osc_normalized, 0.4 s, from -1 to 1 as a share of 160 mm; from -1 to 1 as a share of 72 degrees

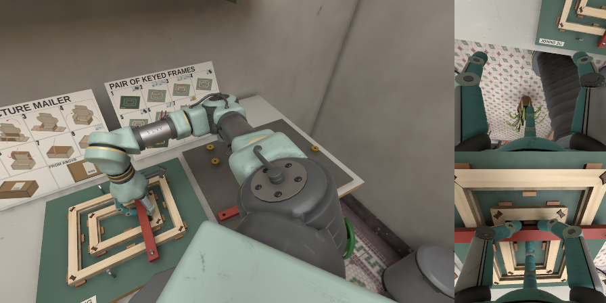R 426 -276 57, -5 -1 -100, -37 93 1, 33, tips 0 -26 147, 22 10 146, -21 11 148. L 444 85 279, 0 0 -100, 0 -100 0, 142, tips 0 82 147, 71 -41 147, -71 -41 147. Base. Head -65 44. Camera 61 -76 618, 30 -65 -70, -91 -42 0

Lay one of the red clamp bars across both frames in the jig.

[0.003, 0.000, 0.149, 0.000, 0.000, 0.000, 0.42, 0.000, -0.036, 0.008, 0.043, 0.033, 0.013, -0.062, 0.033, 0.012, 0.000, 0.000, 0.000, 0.000, 0.000, 0.000, -1.00, 0.000, 0.000, 0.000, 0.000, 0.000, 0.000, 0.000, 0.000, 0.000, 0.000, 0.000, 0.000, 0.000, 0.000]
